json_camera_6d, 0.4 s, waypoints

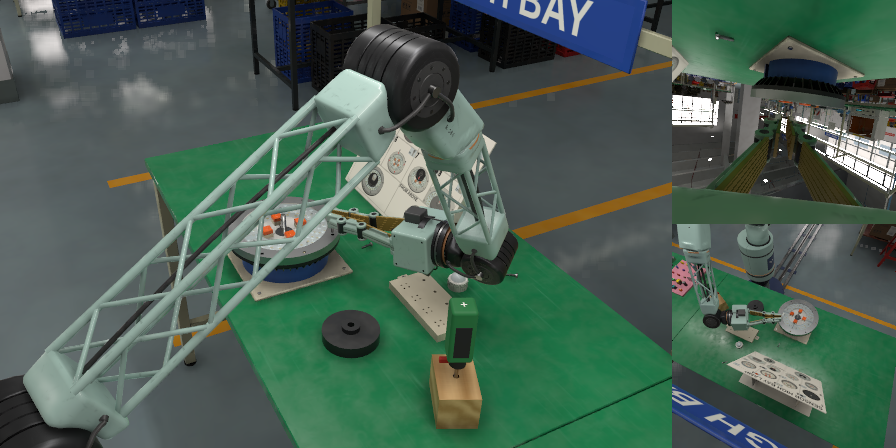R 7 -10 1443, -82 -20 54, -57 44 -69, 9. Camera 913, -1 -84 -54
{"arm": {"position": [0.007, -0.010, 1.443], "rotation": [0.104, 0.874, 0.474, -0.566, 0.444, -0.695], "gripper": 0.009}}

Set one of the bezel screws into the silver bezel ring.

{"arm": {"position": [0.007, -0.002, 1.447], "rotation": [0.103, 0.878, 0.467, -0.566, 0.438, -0.699], "gripper": 0.000}}
